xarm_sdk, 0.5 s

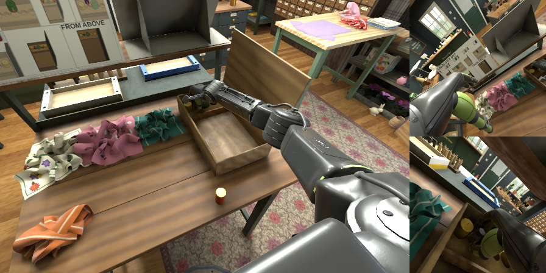R 742 -282 57, 27 -1 -96, 96 -1 27, 36, tips 15 21 124, 24 72 125, 6 72 125, -10 40 62, -21 39 57. L 553 64 557, 0 0 -100, -100 0 0, 96, tips 15 12 123, 21 -106 124, 4 -106 125, -13 -107 122, -28 -104 102. Base. Head -25 48. Camera 97 -20 607, 60 -29 -74, -42 -91 1
right.set_servo_cartesian([742.4, -281.7, 57.1, 164.6, 0.3, 89.2])
right.set_gripper_position(322)
right.move_thumb(14.6, 20.6, 124.2)
right.move_index(23.5, 71.7, 125.2)
right.move_middle(6.1, 72.2, 125.0)
right.move_ring(-9.7, 39.8, 61.9)
right.move_little(-21.4, 39.3, 57.2)
left.set_servo_cartesian([552.9, 64.1, 557.4, -179.9, 0.0, -89.9])
left.set_gripper_position(850)
left.move_thumb(15.1, 12.0, 123.1)
left.move_index(21.1, -105.7, 124.2)
left.move_middle(4.0, -106.2, 125.3)
left.move_ring(-12.5, -106.9, 121.5)
left.move_little(-28.1, -104.4, 102.2)
base.move(0.0, 0.0, 0.0)
head.move(-25.0, 48.1)

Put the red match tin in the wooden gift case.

right.set_servo_cartesian([741.8, -281.3, 65.7, 164.6, 0.3, 89.2])
right.set_gripper_position(408)
right.move_thumb(14.7, 16.0, 124.2)
right.move_index(23.6, 77.4, 125.4)
right.move_middle(6.1, 77.2, 125.0)
right.move_ring(-10.4, 40.2, 65.9)
right.move_little(-21.5, 39.5, 59.5)
left.set_servo_cartesian([552.8, 64.0, 557.3, -179.8, 0.0, -89.9])
base.move(-0.1, 0.0, 0.0)
head.move(-24.8, 48.0)
